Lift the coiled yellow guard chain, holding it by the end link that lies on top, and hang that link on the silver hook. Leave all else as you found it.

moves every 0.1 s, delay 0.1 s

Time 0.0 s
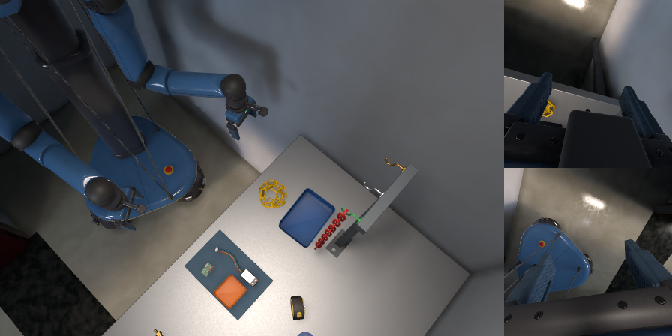C570 R405833331515599499486501401094e331784377 L492828407512599493555499584094e410788433

hold
B501499500
B505496499
B510493497
B515489495
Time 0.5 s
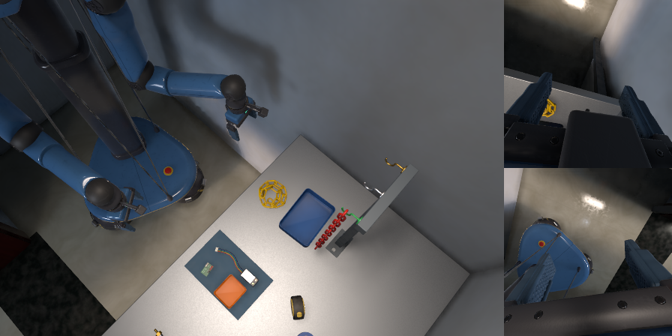C570 R404833329515599498485501401094e331784376 L492828406512599493555499583094e410788432

B520486494
B525482493
B528480492
B531477491
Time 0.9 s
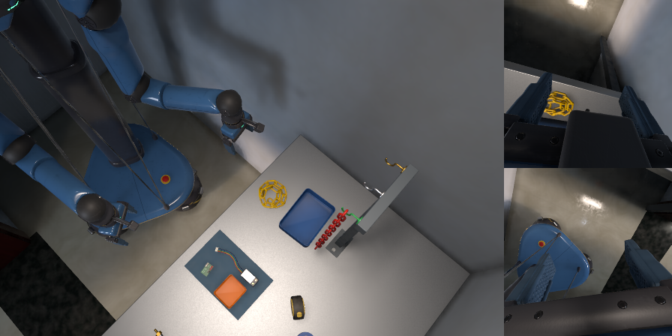C570 R400833316515599498483501401094e327784366 L489828391512599493557499582094e408788421

B534475490
B536474490
B537473490
B538472489
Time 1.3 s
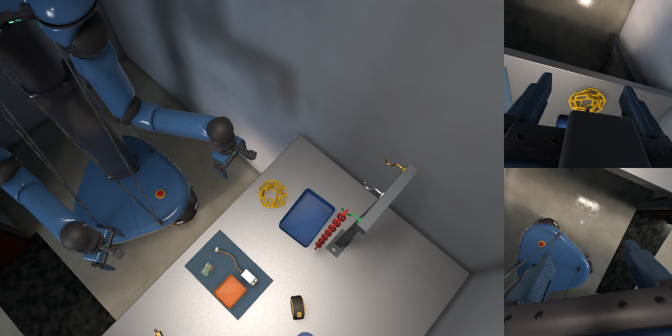C570 R392833297515599498480501402094e321784349 L483828369512599493559499581094e403788401

B539471488
B539472489
B538473490
B535474490
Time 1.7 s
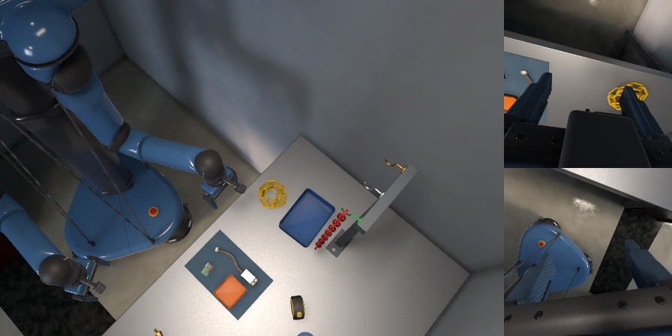C570 R382833274515599498477501403094e313784329 L476828343512599492562499579094e397788379

B533476490
B530478491
B527481492
B523483493
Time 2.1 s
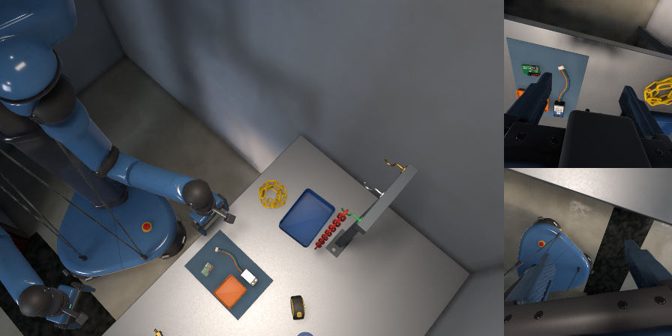C570 R373834256515599497474501403094e306784313 L469828322512599492564499577094e391788359

B518487495
B514490496
B509493497
B504497499
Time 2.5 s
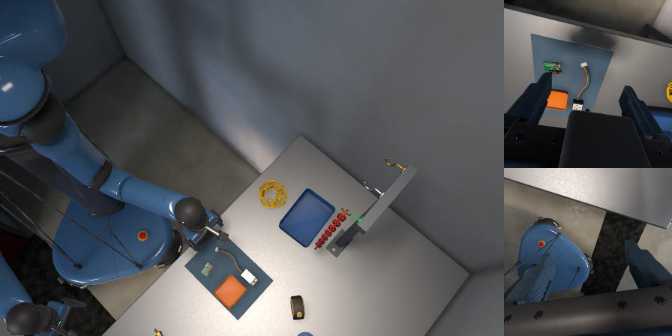C570 R368834246515599497473501404094e301784303 L465828311511599492565499576094e387788348

hold
hold
hold
hold
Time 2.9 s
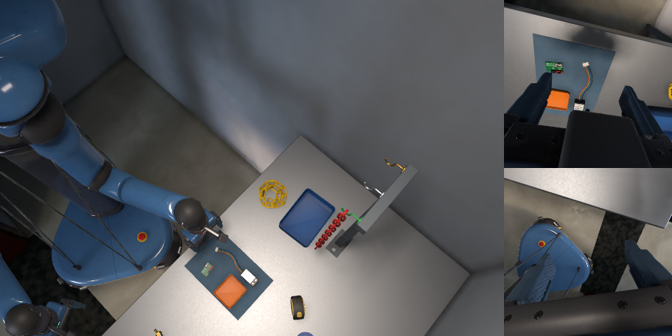C570 R368833246515599497473501404094e301784302 L465828311511599492565499576094e387788347

hold
L504500505504508499500
L510501512508517498500
L517502518512527498500
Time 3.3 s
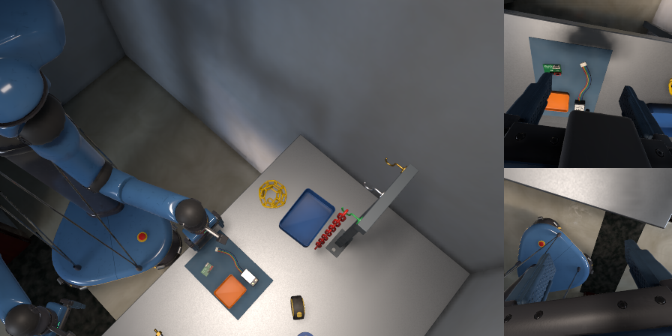C570 R368834246515599497472501404094e301784302 L466828312512599495572495569094e387788347

L522502523516535499500
L524502525518539500500
L523502524518540502500
L522502523519541504500
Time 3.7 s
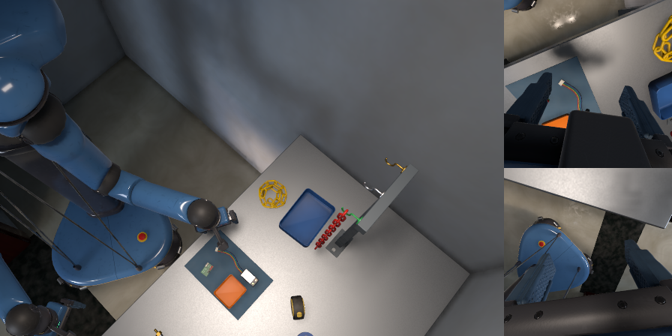C570 R368833246515599497473501404094e301784302 L476830323514598512597484520094e394787345

L521502523519541506500
L520502523518540508500
L520502522518540510493
L520503520518540512500
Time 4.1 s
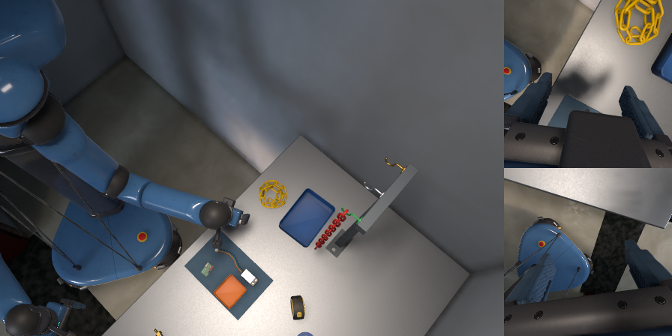C570 R368833246515599497473501404094e301784302 L485831333516594530590498456094e400787342

L519504519518539514483
L518503519518539515500
L516503518517538517488
L515503516516537518500
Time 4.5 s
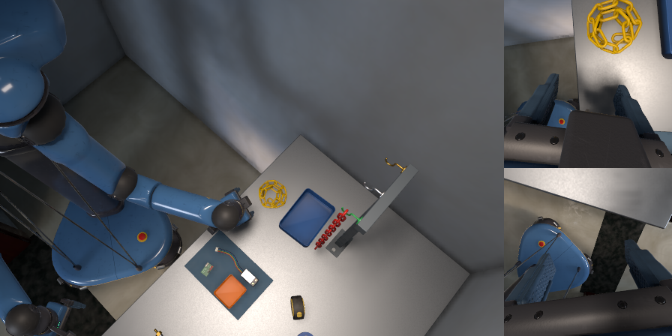C570 R368833246515599497473501404094e301784302 L493833342518588544546532417070e406785341

L515504516516537520488
L514505515516537521500
L513505514516536522492
L513505513516536523500
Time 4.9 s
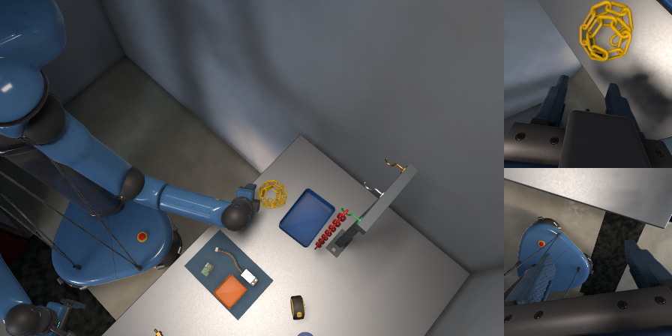C570 R368833246515599497473501404094e301784302 L500835349519582554482557420046e411784340

L512505512515535524500
L510505511514534525500
L509506510514534526500
L509507509513534527500
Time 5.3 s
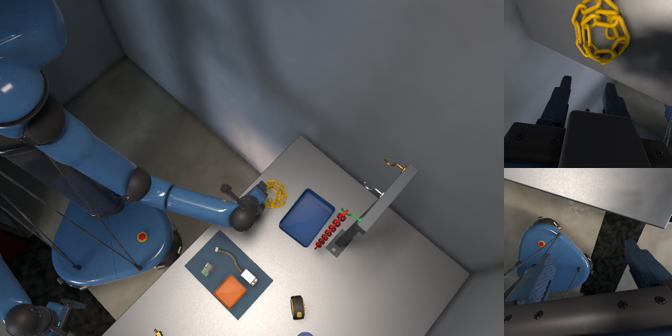C570 R368833246515599497473501404094e301784302 L505837354520576562426553458045e416782339

L508507508513534528497
L507507507512532527500
L506507506510529525500
L504506504507523520500
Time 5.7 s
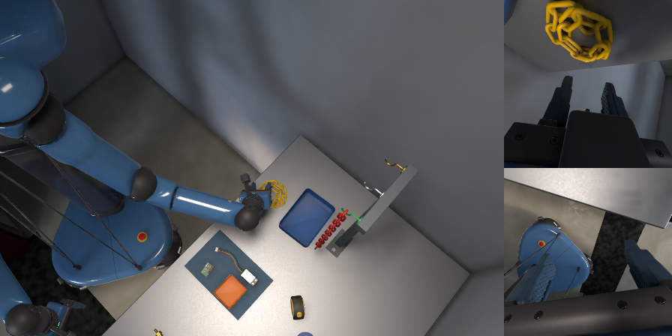C570 R368833246515599497473501404094e301784302 L508841358520573565402518510042e420781339

L502503502505516513500
L501501501502508506500
hold
L500500500500500500500
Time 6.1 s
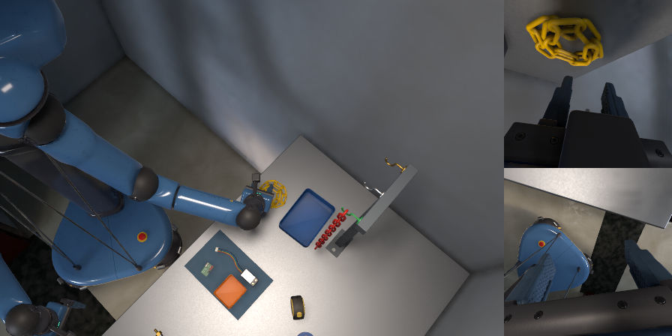C570 R368833246515599497473501404094e301784302 L509842359521573565405500530042e421780339

L500500500
L500500500
L500504498
L501509496
L501515496500499500500
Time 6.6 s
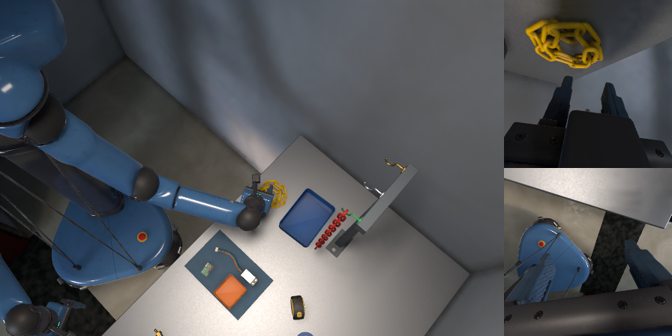C570 R368833246515599497473501404094e301784302 L509844358521573565405500530042e422780338

L501520497
L500517498
L500511499
L500506500
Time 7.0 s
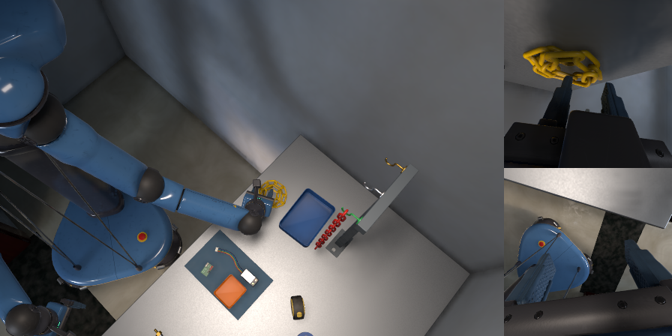C570 R368833246515599497473501404094e301784302 L509851357520573566404500529042e426778337

hold
hold
L499500500500500501460
L499500500500500501460
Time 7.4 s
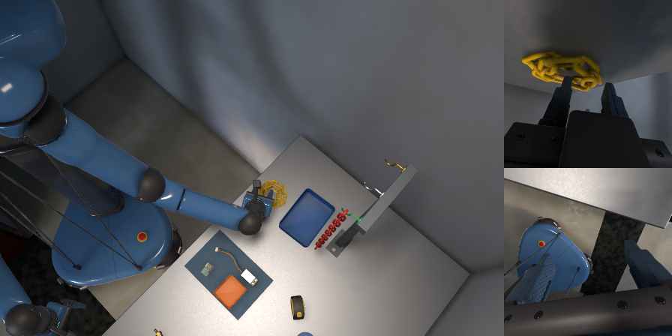C570 R368833246515599497473501404094e301784302 L510852357520573566404500529042e427778337

L500500500500500500460
L500500500
hold
L500499500500500500470
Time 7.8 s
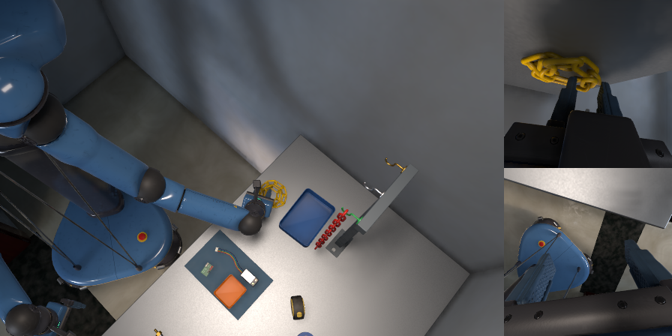C570 R368833246515599497473501404094e301784302 L509852357520573566404500529023e427778337

hold
hold
hold
hold
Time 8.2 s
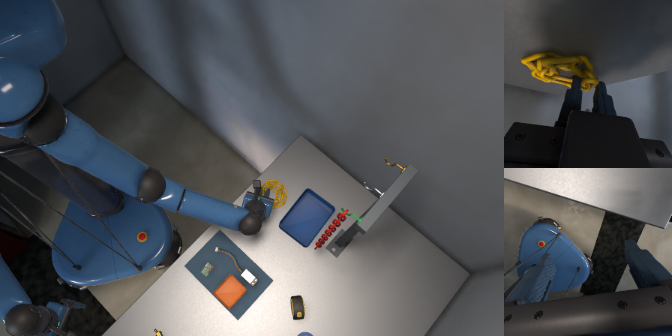C570 R368833246515599497473501404094e301784302 L510852357520573566404500529019e427778337

hold
hold
L500493500
L500484500
L500471500499500498500
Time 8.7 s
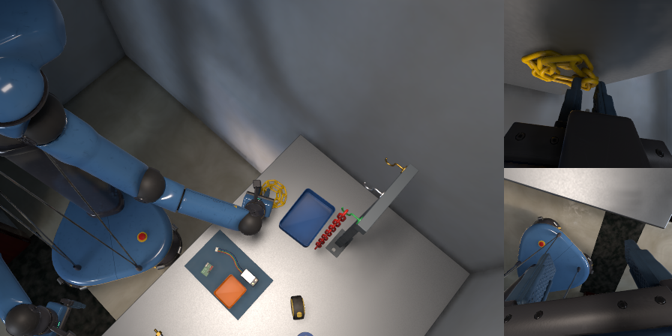C570 R368833246515599497473501404094e301784302 L510851357520573566404500529019e426778337

L500459500499499496500
L502448499498499492500
L505442497497498488500
L506440495495497483500
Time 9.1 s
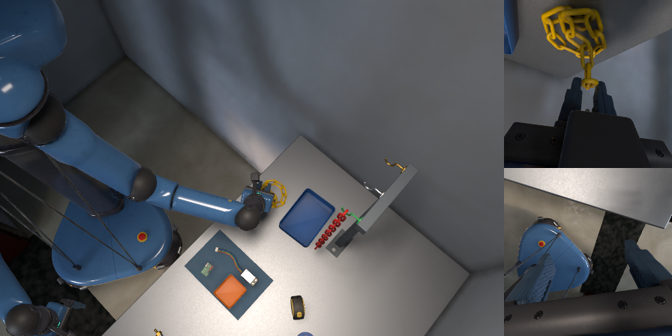C570 R368833246515599497473501404094e301784302 L510834356525573564405507529019e419781339

L508440494493498480500
L509440493490498477500
L509439493488498475500
L509439493485498475500
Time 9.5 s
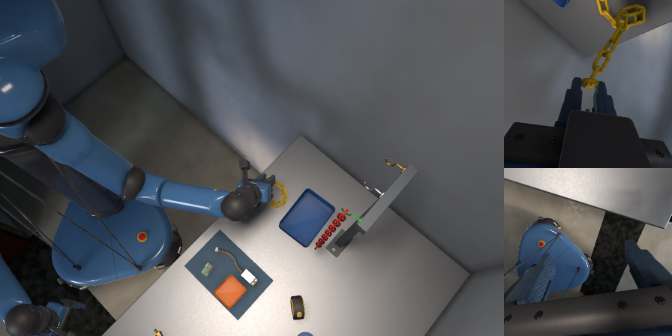C570 R368833246515599497473501404094e301784302 L513807354544570557410538523019e412784340

L509439494482499476500
L508439495479500477500
L507439497476501479500
L505439498474501482500
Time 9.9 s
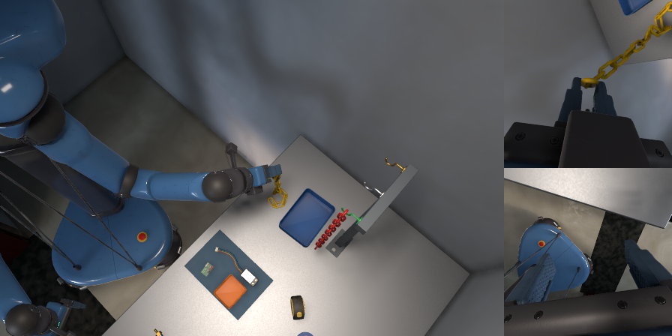C570 R368833246515599497473501404094e301784302 L517780351568562540431572506019e410784342

L505440498472502486500
L508440496470503490500
L513440493469503494500
L520444489469503499500
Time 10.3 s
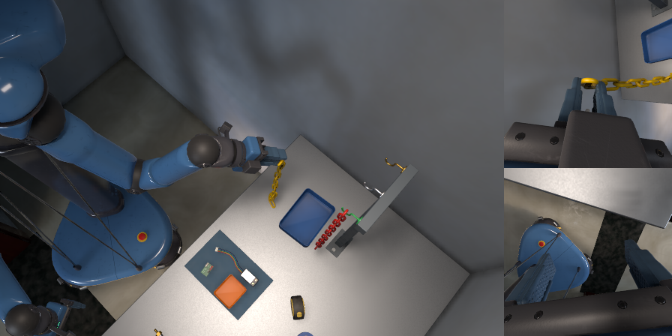C570 R368833246515599497473501404094e301784302 L520753349582556512448582474019e420781345

L525450486468503503500
L527462484469503509500
L529474483471503514500
L530486483475501517500
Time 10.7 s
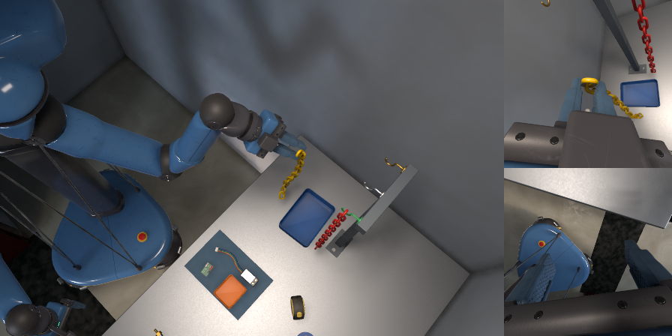C570 R368833246515599497473501404094e301784302 L530731343580558482444558441019e444767351

L529495482478500520500
L529500481483500520500
L529501482488499518500
L526501483493499514500
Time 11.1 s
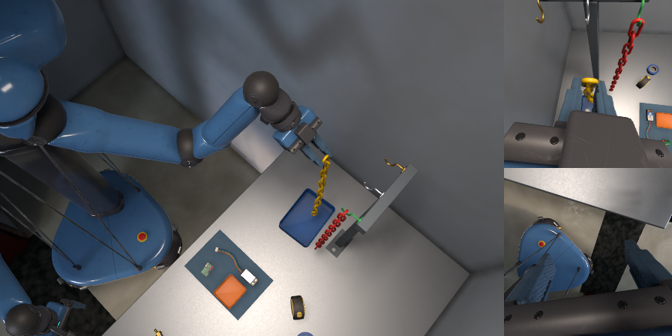C570 R368833246515599497473501404094e301784302 L543727336561568459433518428019e459751355

L521501486496499510500
L515501490498499506500
L509501493
L504500497
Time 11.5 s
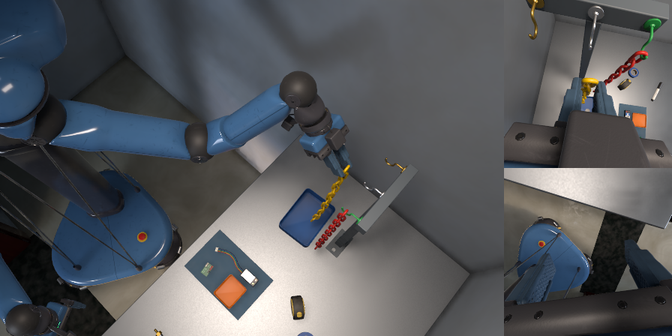C570 R368834246515599497473501404094e301784302 L553728330550574454432500426019e467740353

L501500499500500500500
hold
hold
hold
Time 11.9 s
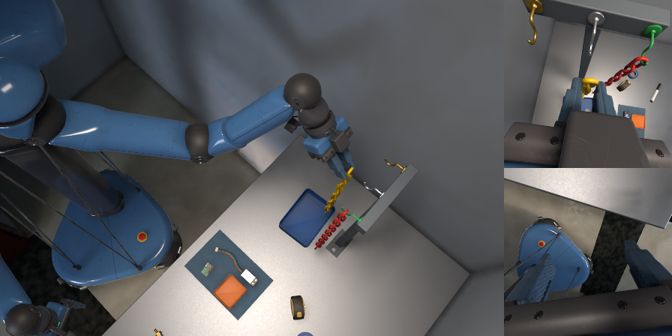C570 R368833246515599497473501404094e301784302 L554727329550574454432500426019e467739352

hold
hold
hold
hold
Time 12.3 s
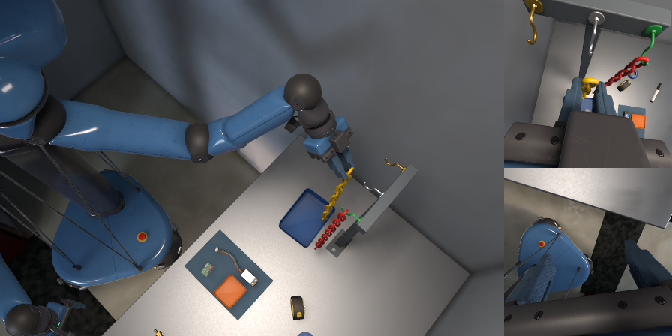C570 R368833246515599497473501404094e301784302 L554728329550574454432500426019e467739352

hold
hold
hold
hold
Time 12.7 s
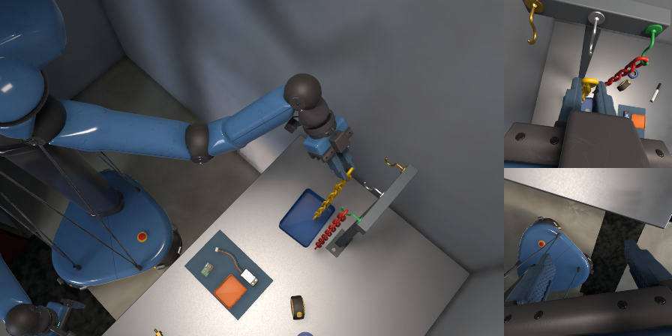C570 R368833246515599497473501404094e301784302 L554728329550574454432500426019e467739352

hold
hold
hold
hold
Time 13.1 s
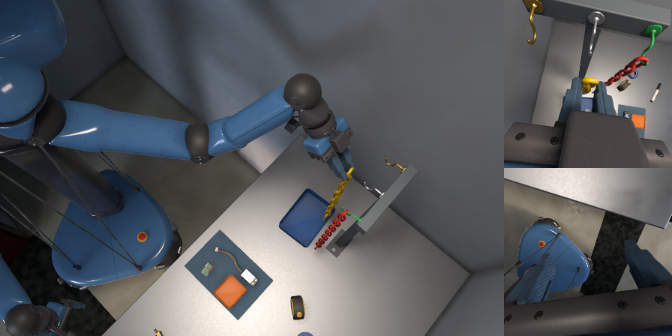C570 R368833246515599497473501404094e301784302 L554728329550574454432500426019e467739352

hold
hold
hold
hold
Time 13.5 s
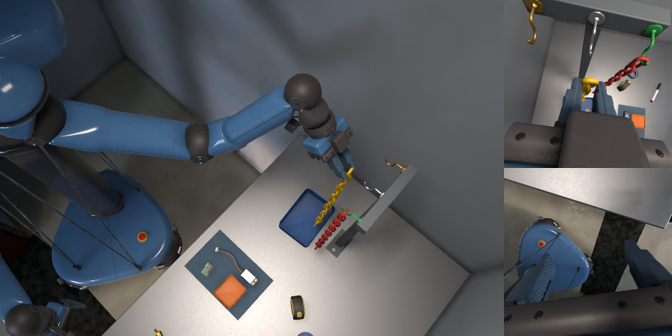C570 R368833246515599497473501404094e301784302 L554728329550574454432500426019e467739352

hold
hold
hold
hold
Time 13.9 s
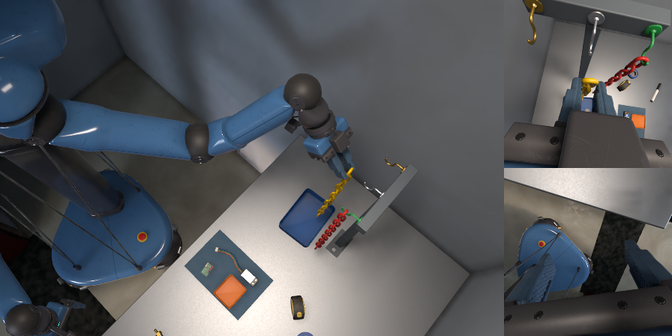C570 R368833246515599497473501404094e301784302 L554728329550574454432500426019e467739352

hold
hold
hold
hold
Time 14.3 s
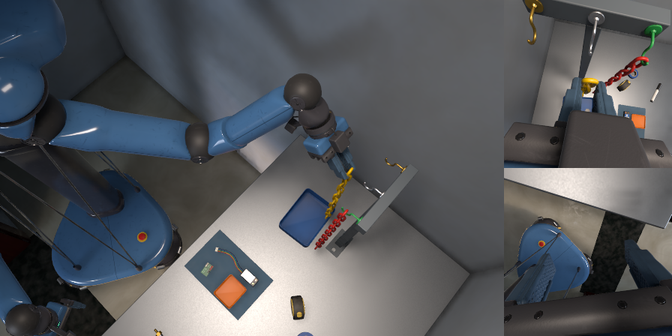C570 R368833246515599497473501404094e301784302 L554728329550574454432500426019e467739352

hold
hold
L501500500
L502500500
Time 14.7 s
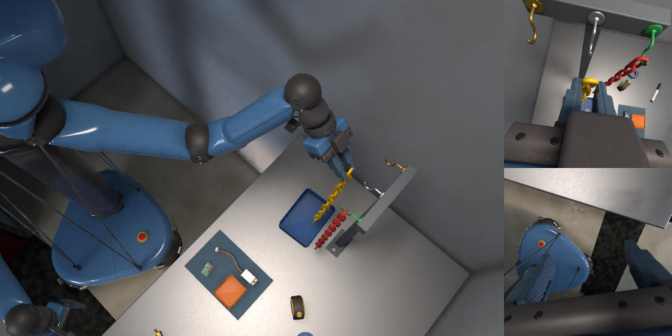C570 R368833246515599497473501404094e301784302 L554728329550574454432500426019e467739352

L504500498
L505501497
L506501496
L508500495
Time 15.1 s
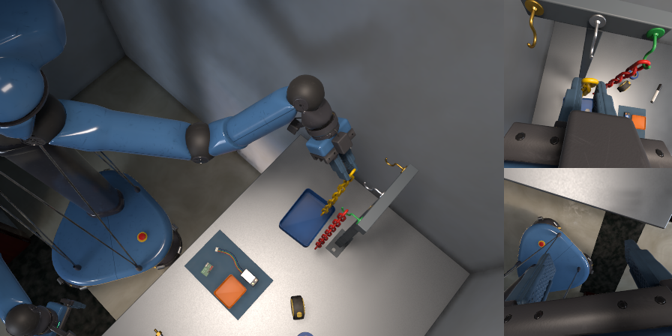C570 R368833246515599497473501404094e301784302 L556728328550574454432500426019e468738352

L508500494
L507501493
L507500493
L507499493
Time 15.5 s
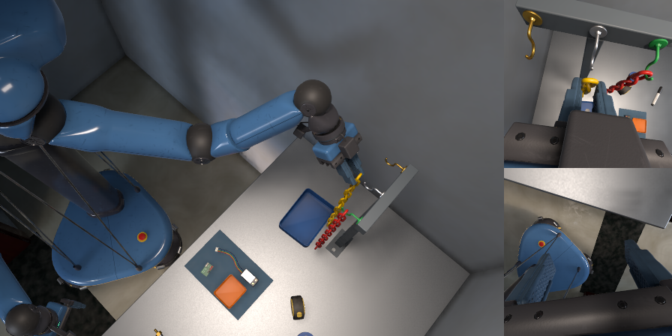C570 R368833246515599497473501404094e301784302 L559729326550574454432500426019e469736350

L507500494
L506503494
L505506495
L504507496
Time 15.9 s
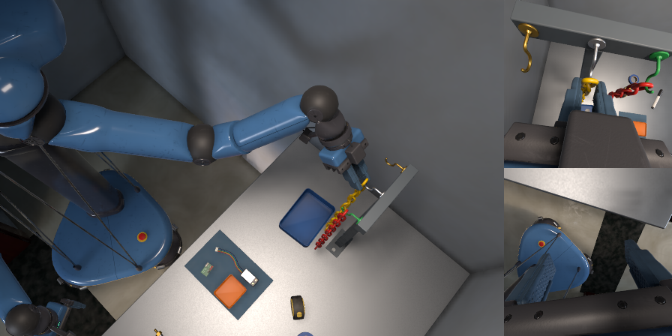C570 R368833246515599497473501404094e301784302 L563729323550574454432500426019e470734349

L502508498
L501508499
hold
hold
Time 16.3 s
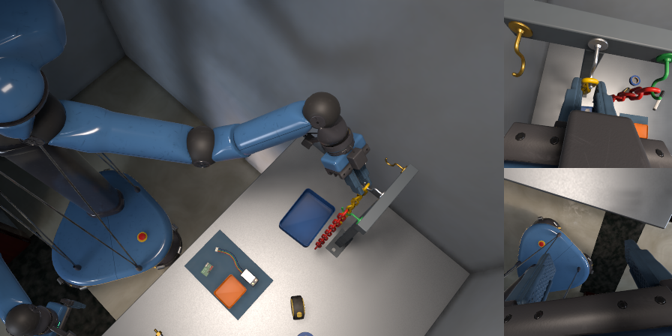C570 R368833246515599497473501404094e301784302 L564733322550574454432500426019e469735348

hold
hold
hold
hold
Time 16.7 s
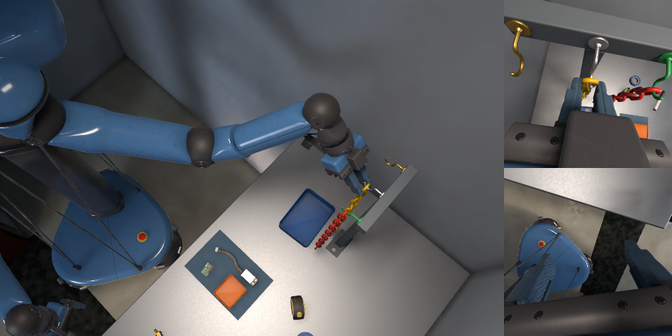C570 R368833246515599497473501404094e301784302 L564733321550574454432500426019e469735348

L500499501
hold
hold
hold
